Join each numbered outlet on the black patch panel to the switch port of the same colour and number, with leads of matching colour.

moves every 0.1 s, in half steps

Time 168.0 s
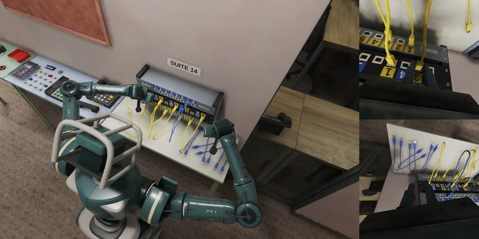C554 R545708379502590543400500506025e564689290 L462740463526580555410500543022e373690426

hold
L500498500
L500490500
L498478496
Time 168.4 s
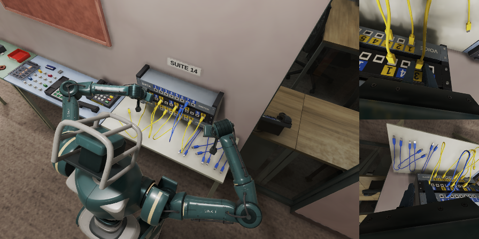C554 R544708379502590543400500506025e564689290 L461738463526580555410500543022e373689426

L484452481500496500500e485472487
L465434468502492499500
L439436481504486498500
L421452507504480498504
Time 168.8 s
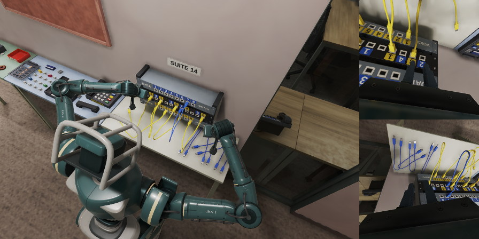C554 R544708379502590543400500506025e564689290 L452726459523578558407500536022e366684423

L412470534504476500500
L410486548506474499500e444508481
L411506554508472498500e449516482
L415524555508470498500e456524488
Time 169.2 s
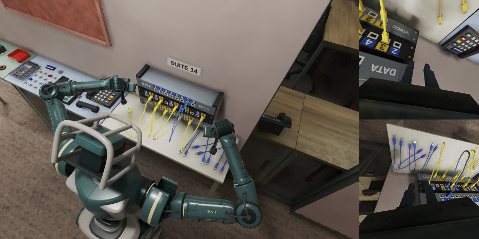C554 R544708379502590543400500506025e564689290 L433724469512575565401500517026e354686418

L427552547506470499500e471528494
L441572538507470501500
L459588526507472501500
L477596516507472501500
